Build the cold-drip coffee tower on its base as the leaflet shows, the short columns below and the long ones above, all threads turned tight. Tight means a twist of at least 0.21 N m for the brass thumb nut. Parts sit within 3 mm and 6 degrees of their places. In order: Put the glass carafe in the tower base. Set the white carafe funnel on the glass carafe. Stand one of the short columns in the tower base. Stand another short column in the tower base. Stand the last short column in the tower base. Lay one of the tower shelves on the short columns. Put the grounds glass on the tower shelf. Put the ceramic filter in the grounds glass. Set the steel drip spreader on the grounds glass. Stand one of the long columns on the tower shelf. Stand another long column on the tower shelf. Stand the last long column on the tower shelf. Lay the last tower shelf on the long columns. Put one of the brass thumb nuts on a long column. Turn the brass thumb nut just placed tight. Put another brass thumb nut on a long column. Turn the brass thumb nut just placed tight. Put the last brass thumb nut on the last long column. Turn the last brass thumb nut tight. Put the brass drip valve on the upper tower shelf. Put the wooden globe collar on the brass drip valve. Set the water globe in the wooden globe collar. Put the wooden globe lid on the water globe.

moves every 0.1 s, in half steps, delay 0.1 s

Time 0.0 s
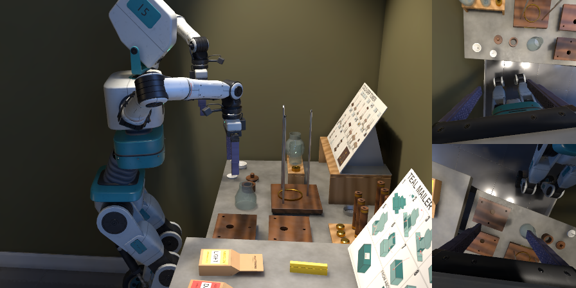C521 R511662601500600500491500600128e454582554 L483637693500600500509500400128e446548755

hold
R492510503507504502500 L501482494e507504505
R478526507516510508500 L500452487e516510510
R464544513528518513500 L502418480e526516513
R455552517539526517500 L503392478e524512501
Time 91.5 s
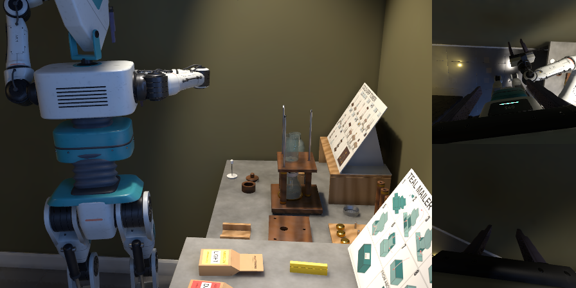C521 R397644752487564576599500517069e479606717 L377566705500600500600500509128e318529669

R503500500 B496500512
B498500506
R500500500 B500500498
L501500502 B500500488
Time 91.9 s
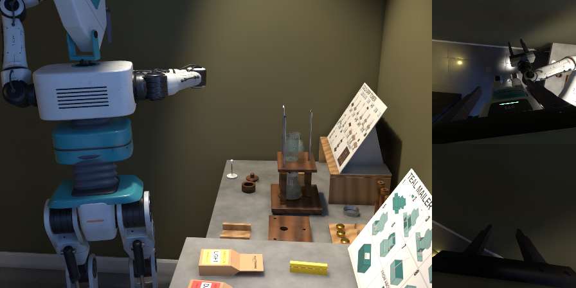C521 R394644751485564575598500520069e478606717 L375566704500600500599500511128e317529667

B500500477
R503500500 B500500467
B500500458
L501500502 B500500449
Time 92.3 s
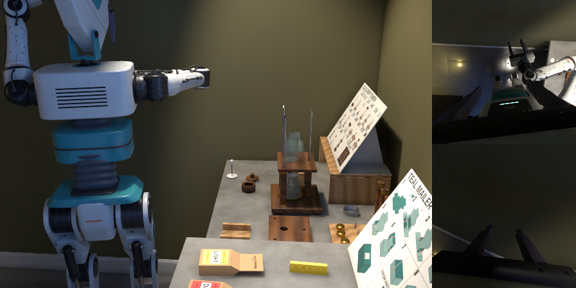C521 R404644750491564576599500512069e486606708 L381566704500600500600500504128e321529673

R502500499 B500500441
B500500434
L502500499 B500500429
B500500425
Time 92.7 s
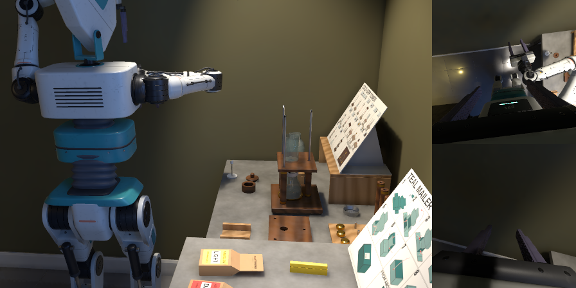C521 R426644744505564576600500494069e499606687 L395566704500600500599500485128e331529684

B500500423
R502500499500502500500 B500500421
B500500421
R500500500 B500500423
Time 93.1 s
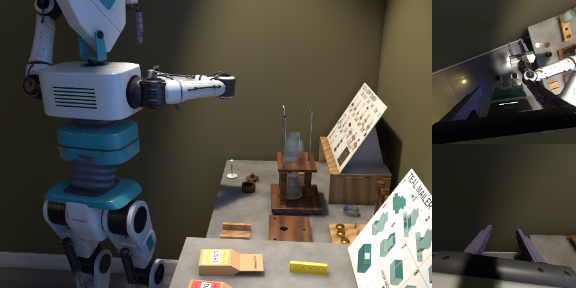C521 R452644731523564573595500470069e510606658 L413566699500600500593500462128e346529695

B500500427
L500500500 B500500431
B500500437
B500500444
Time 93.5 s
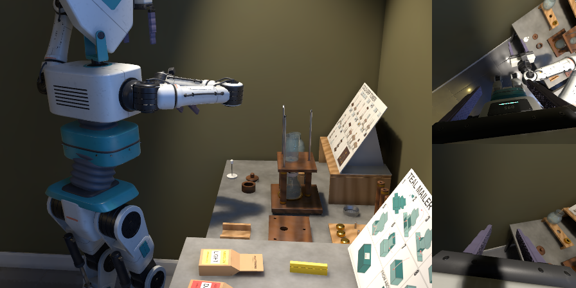C521 R473644714539564566586500450069e513606631 L427566691500600500582500443128e361529702

R498500501 B500500453
B500500462
L498500501 B500500471
R498500501 B500500481
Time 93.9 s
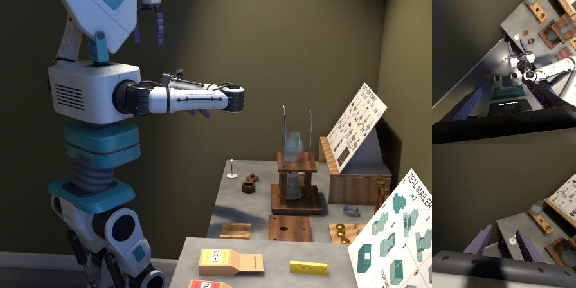C521 R484644701547564560579500438069e512606615 L435566685500600500574500432128e370529704

hold
R500500503500498500500 L498500501
hold
R500500500
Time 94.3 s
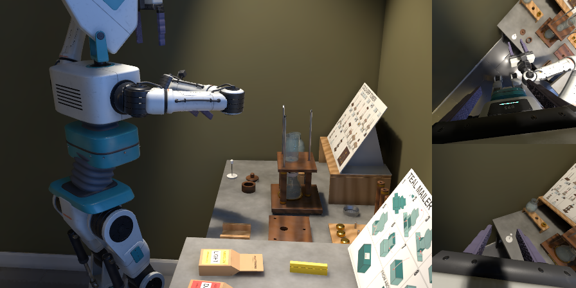C521 R485644699548564560578500437069e512606614 L436566684500600500572500431128e371529705

hold
hold
hold
R511516504497500502473
R526536510494500505500
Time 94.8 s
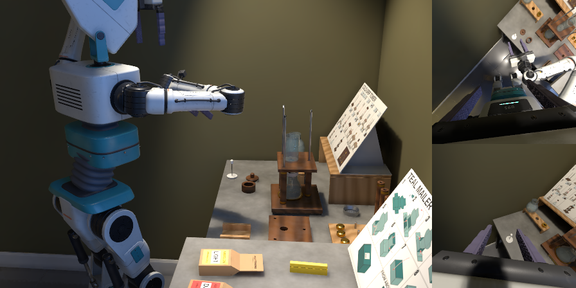C521 R485644700548564560578500438069e512607613 L436566684500600500572500431128e371529705

R540560515481500515500
R548578518469498525500
R553588519461498531500
R555592518459498532500
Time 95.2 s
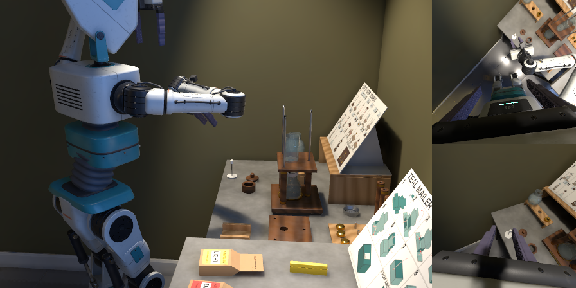C521 R494659703538580547578499438042e512609611 L436566684500600500572500431128e371529705

R555592518460498534500
R555588518460498534500
R548578516464498528500
R540566515472498522500
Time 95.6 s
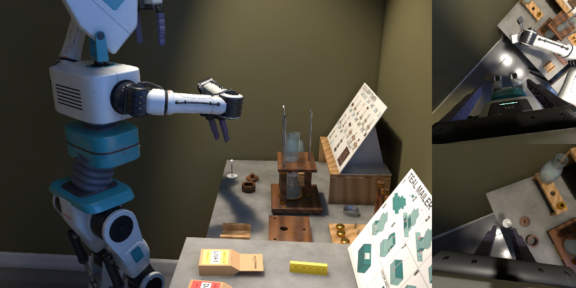C521 R507678707515597519579500439042e509612621 L436566684500600500572500431128e371529705

R531550511483498514500
R525534509
R514516504497500500500
hold
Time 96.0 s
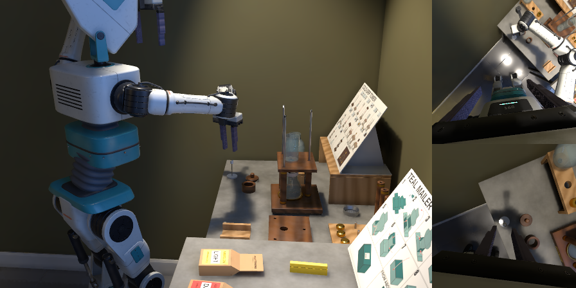C521 R513688709506599508580500439042e505615629 L436566684500600500572500431128e371529705

hold
R500500500502500499500
hold
hold
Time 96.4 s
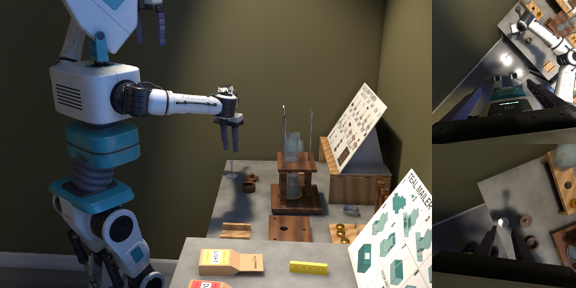C521 R513688709506599508580500439042e506615629 L436566684500600500572500431128e371529705

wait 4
R501500502
hold
hold
hold
R500518503
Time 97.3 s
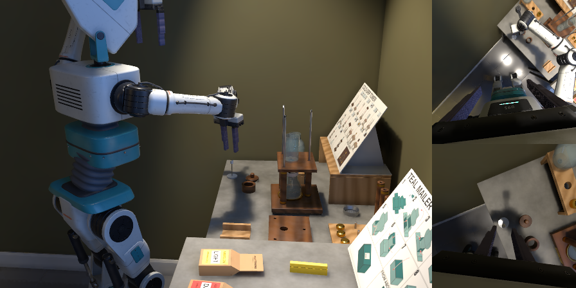C521 R513688709507599508580500439042e505615629 L436566684500600500572500431128e371529705

R500538503
R501548502
R502548503
R502544503
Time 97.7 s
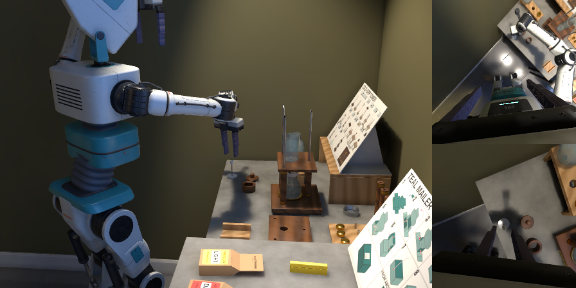C521 R513696710506599508579500439042e504619630 L436566684500600500572500431128e371529705

R502538503
R501522502
hold
hold
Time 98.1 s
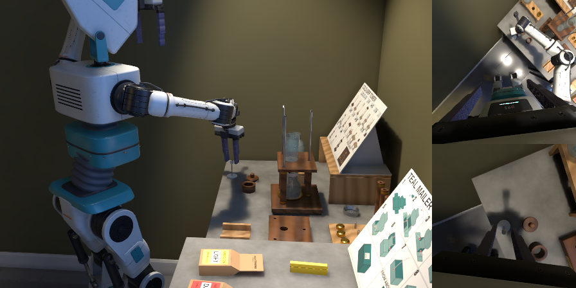C521 R514703710506599508580500439042e502622631 L436566684500600500572500431128e371529705

R500500500500500500465
hold
hold
hold
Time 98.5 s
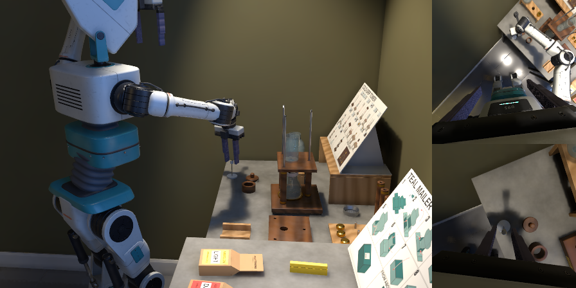C521 R514703710507599508580500439021e502622631 L436566684500600500572500431128e371529705

hold
hold
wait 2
R502470496
R506442488
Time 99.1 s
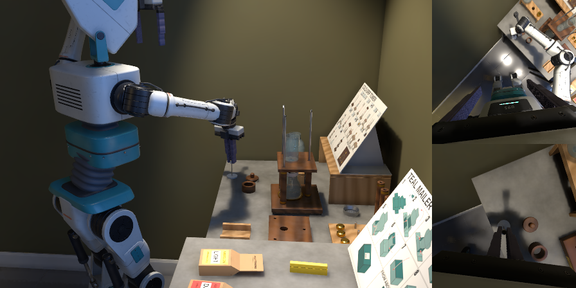C521 R514700710507599508580500439013e503621630 L436566684500600500572500431128e371529705

R517424466500508500500e529460462
R527418443498518501500e534458446
R533414428500530503500e534458433
R535412422498540501500
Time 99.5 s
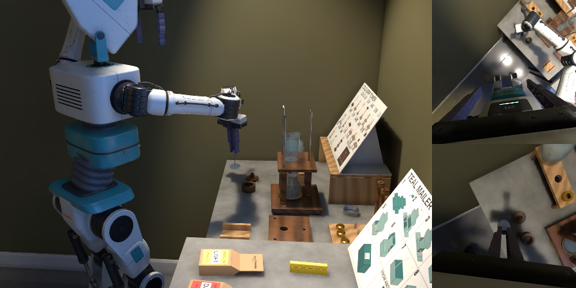C521 R519683699508599508571500430013e510612619 L436566684500600500572500431128e371529705

R535412419498544501500
R535414419498546501500
R535414419498546501500
R535412419498546501500
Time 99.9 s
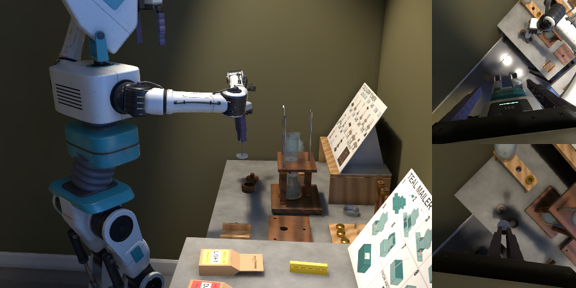C521 R526664682510599505544501410013e514605604 L436566684500600500572500431128e371529705

R535412419498546501500
R535412419498546501500
R537412418498546501500
R538414419498544501500e497462457
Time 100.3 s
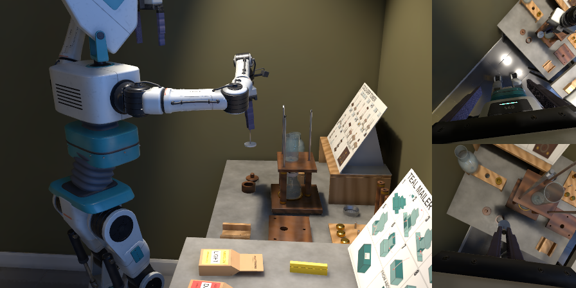C521 R534645664510599502511501401013e514598592 L436566684500600500572500431128e371529705

R542418424497538500500e493456459
R547428430497528500500e492458468
R556448445498514501500e494474479
R566468464500504500500e498484497
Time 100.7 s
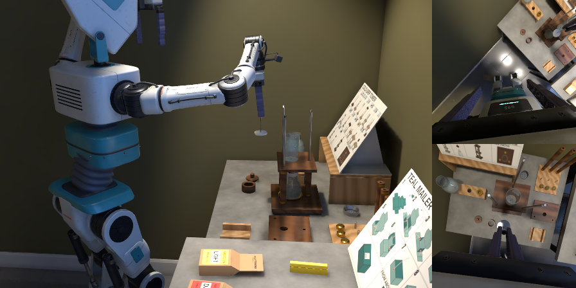C521 R544629649510600499490500400013e513590585 L436566684500600500572500431128e371529705

R574486480
R577498488
R578502492
R575504495
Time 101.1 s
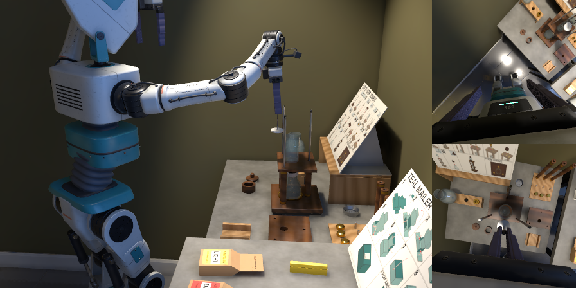C521 R560628646509600499490500400013e513588589 L436566684500600500572500431128e371529705

R558508495
R539510497
R520508500
hold
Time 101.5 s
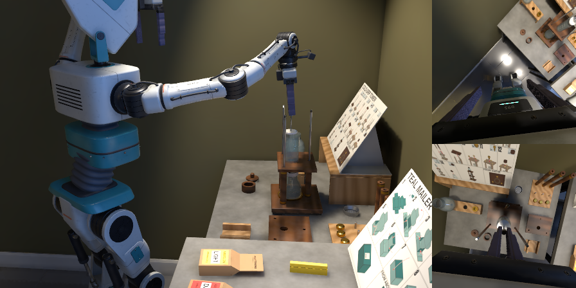C521 R569629645510600499490500400013e513588594 L436566684500600500572500431128e371529705

R501500502
hold
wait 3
R500502500
R501504502
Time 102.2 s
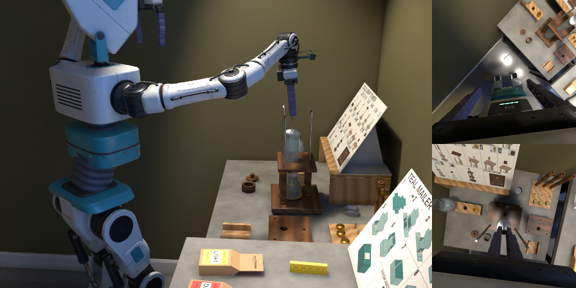C521 R570630645510599499490500400013e513588594 L436566684500600500572500431128e371529705

R503506500
R500508500
R500510500
R500512500
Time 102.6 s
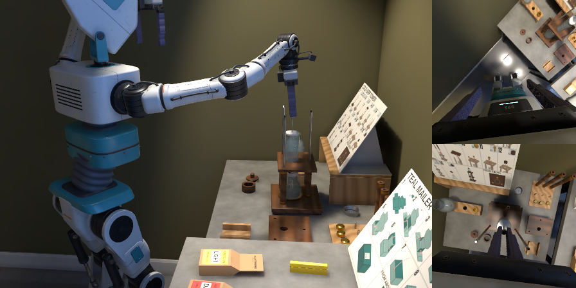C521 R570631645510599499490500400013e514588594 L436566684500600500572500431128e371529705

R499512498
R499510498
R500508500
R500510500
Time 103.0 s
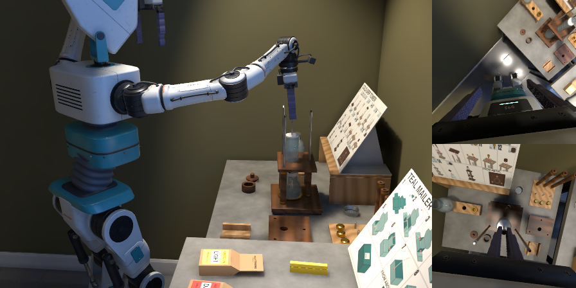C521 R570633645510599499490500400013e514590593 L436566684500600500572500431128e371529705

R500508500
hold
hold
R500526500
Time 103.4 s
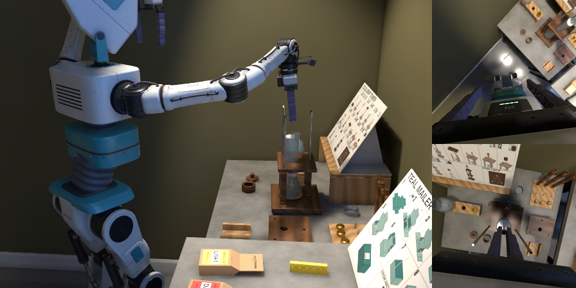C521 R570635645510599499490500400013e514590593 L436566684500600500572500431128e371529705

R500552500
R502568499
R500570500
R500560500e500518487
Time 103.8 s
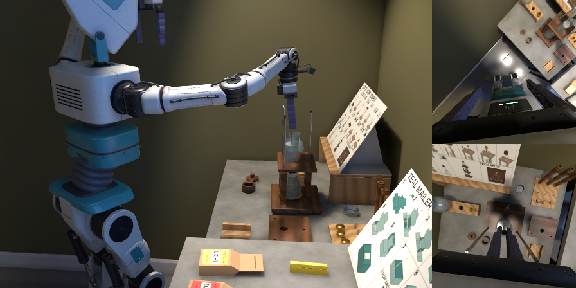C521 R570646645510599499490500400013e514596590 L436566684500600500572500431128e371529705

R500544500
R498530501
R500520500
R500510500
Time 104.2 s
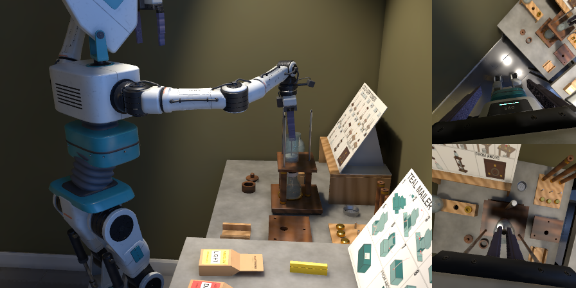C521 R570655645510599499490500400013e514598589 L436566684500600500572500431128e370528705

hold
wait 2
R500502500500500500510
R500502500500500500506
hold
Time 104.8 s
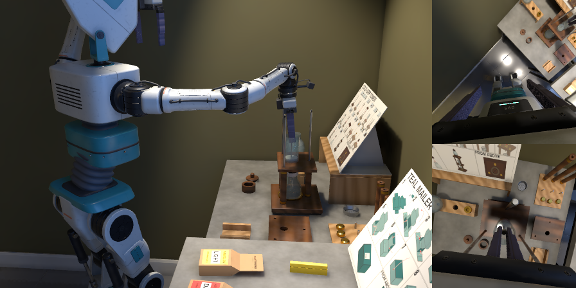C521 R570656645511599499490500400013e514598589 L436566684500600500572500431128e371528705

hold
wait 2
R500498500
hold
hold
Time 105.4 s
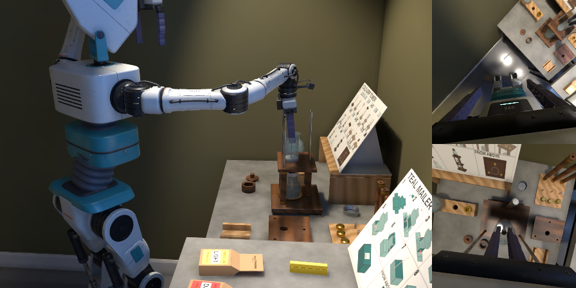C521 R570656645510599499490500400019e514598589 L436566684500600500572500431128e371528705

hold
R497474500
R494450499
R483444501
R468452502
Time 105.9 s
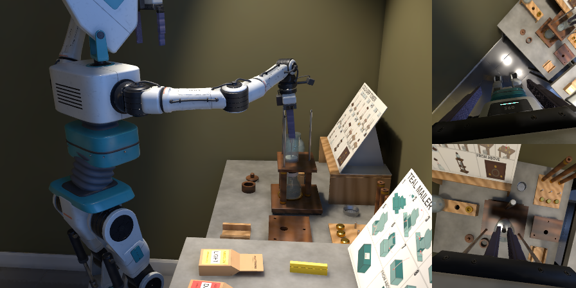C521 R569649645511599499490500400019e514596589 L436566684500600500572500431128e371528705

R440470501
R418486503
R410496502
R416498503500498503500e494500469
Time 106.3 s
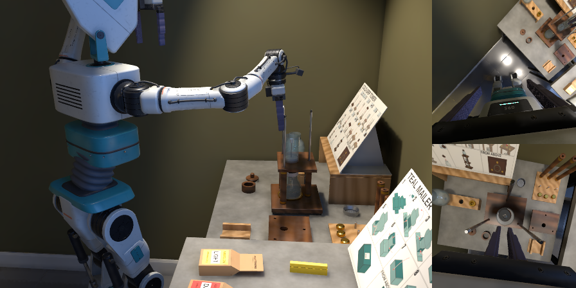C521 R555643645511599499490500400019e513596581 L436566684500600500572500431128e371528705

R433500502e494494477
R454500500e496496485
R476500501e499502496
hold
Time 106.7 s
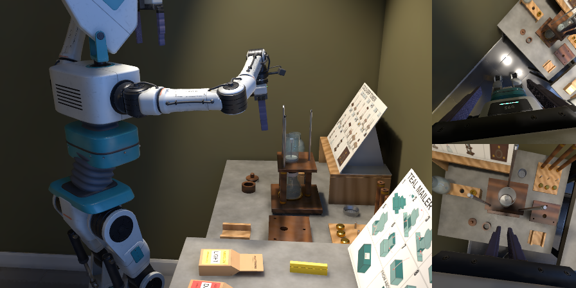C521 R542643646511599499491500400019e512595577 L436566684500600500572500431128e371529705

R500502500498500501500
hold
hold
B500500492
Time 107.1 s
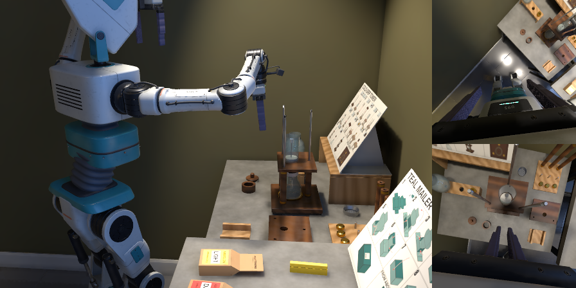C521 R542643646510599499491500400019e512595578 L436566684500600500572500431128e371529705

B500500479
R500500497 B500500464
B500500451
R500500497 B500500440
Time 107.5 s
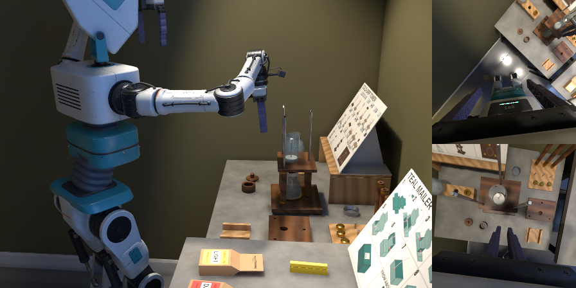C521 R543643634510599498483500401019e506595565 L440566680500600500567500425128e378529706

R500500497 L502500499 B500500433
B500500429
B500500429
B500500432
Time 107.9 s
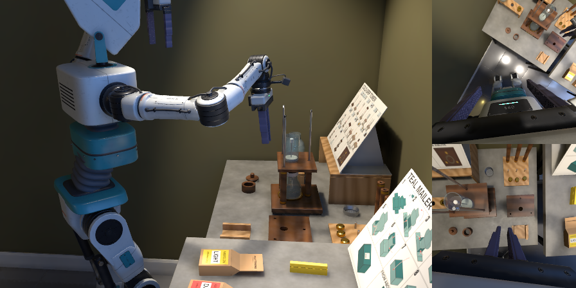C521 R540643601510599496464500407019e490595541 L450566667500600500550500413128e395529705

B500500439
B500500449
B500500461
R500500503 B500500475
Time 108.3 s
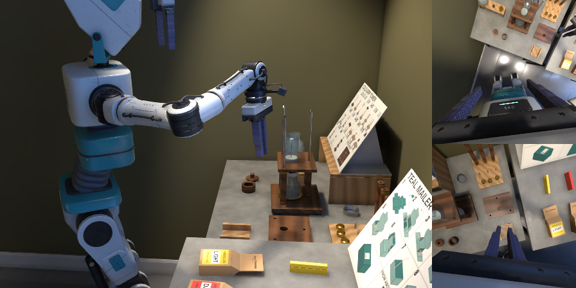C521 R533643574509599495448500415019e474596525 L456566655500600500534500406128e407529703

B501500490
R501500504 L500500503 B507500498
L500500503 B520500497
B534500494
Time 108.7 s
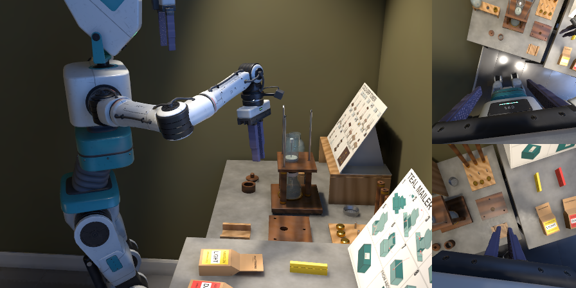C521 R532643570509599494445500416019e476595524 L458566654501600500531500405128e412529703

B546500491
B554499489
B559499488
B560499489
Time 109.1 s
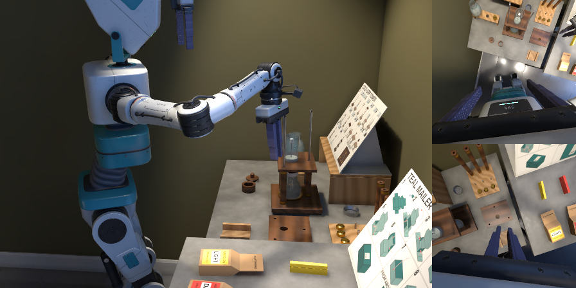C521 R551643572509599494443500418019e494595528 L479566658500600500528500404128e435529709

B557500489
B551500490
B542500492
B529499494
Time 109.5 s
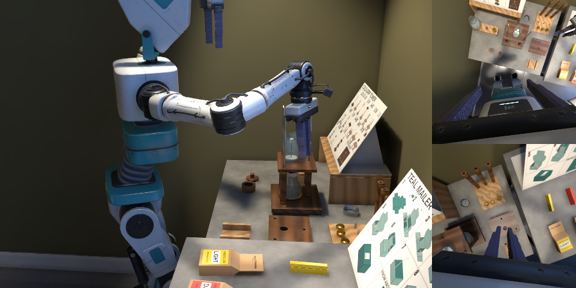C521 R572643574508599494440500420019e513595532 L503566662500600500525500403128e460529714

B515500497
hold
hold
hold
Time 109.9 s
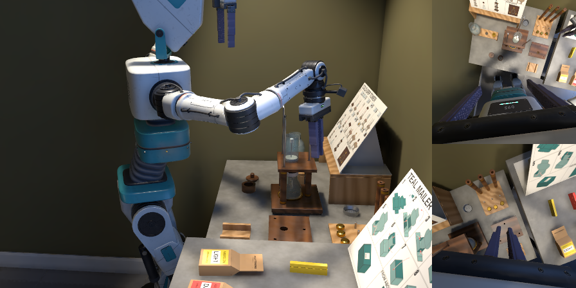C521 R577643575508599494440500420019e516595533 L508566663500600500524500403128e464529715

hold
hold
hold
hold
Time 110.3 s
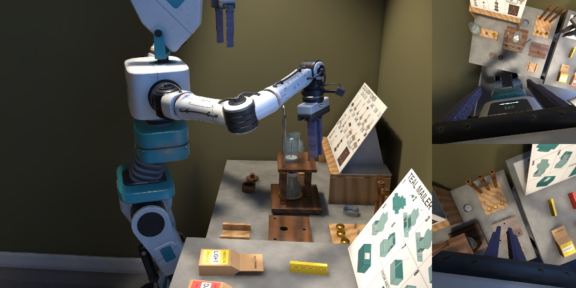C521 R577643575508599494440500420019e516595533 L508566663500600500524500403128e463529715

R510514510500502500540
R520532520503508500540
R530552535510526500540
R539562543517544499540
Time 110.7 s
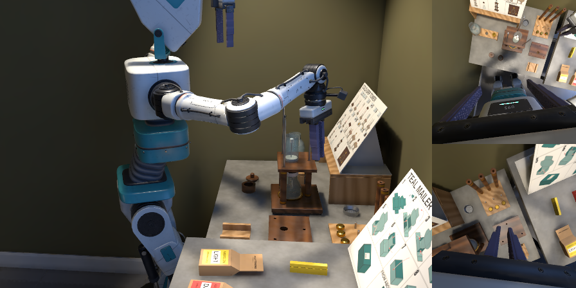C521 R581649579508600496433502426042e519598535 L508566663500600500524500403128e463529715

R540564545523554500540
R540562545524558499527
R540562545524558499500
R542560543524558499500
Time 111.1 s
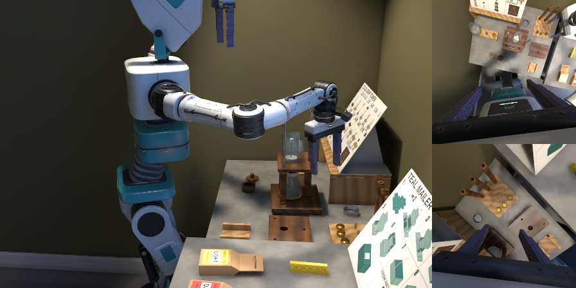C521 R590664589509599510408512462086e523604540 L508566663500600500524500403128e463529715

R542560543524560499500e507522512
R542560543526560497500
R543560542526560497500
R543560542524558499500
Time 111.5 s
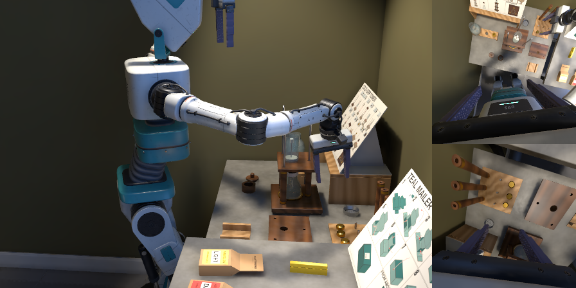C521 R599677598516596523401515508086e524610543 L508566663500600500524500403128e463529715

R545558541524558499500
R545558541524560499500
R545558541524560499500
R544558539524558499500
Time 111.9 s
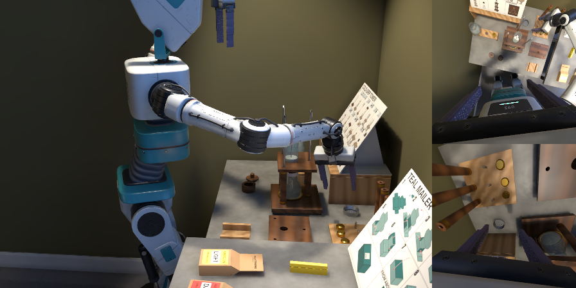C521 R609690607528591529415509552086e526618549 L508566663500600500524500403128e463529715

R544558539522552498500
R543558538519546498500
R535548531513530497500
R526536523506514498500
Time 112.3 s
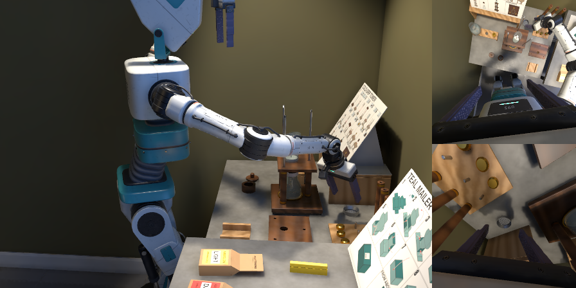C521 R617702615538587531437500577086e528626557 L508566663500600500524500403128e463529715

R516520513502506499500
hold
hold
hold
